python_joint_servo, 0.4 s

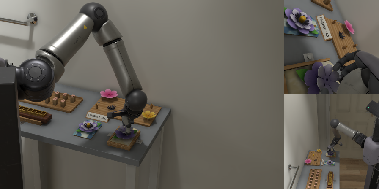R joints 127 35 -63 120 -76 67 22, 232 -455 836, 0 -1 -100, 100 0 0, 24, tips 13 14 90, 13 65 91, 6 37 58, -8 34 52. Torso joints 759. Base. Camera -1149 -189 1753, 86 -20 -48, -19 -98 5
arm.servo_j([2.222, 0.603, -1.101, 2.099, -1.319, 1.162, 0.381])
arm.gripper.move(0.024)
arm.move_thumb(0.013, 0.014, 0.090)
arm.move_index(0.013, 0.065, 0.091)
arm.move_middle(0.006, 0.037, 0.058)
arm.move_ring(-0.008, 0.034, 0.052)
torso.move(0.759)
base.move(0.000, 0.000, 0.000)

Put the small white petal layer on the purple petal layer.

arm.servo_j([2.211, 0.621, -1.082, 2.093, -1.305, 1.155, 0.364])
arm.gripper.move(0.021)
arm.move_thumb(0.013, 0.017, 0.090)
arm.move_index(0.014, 0.063, 0.091)
arm.move_middle(0.005, 0.037, 0.058)
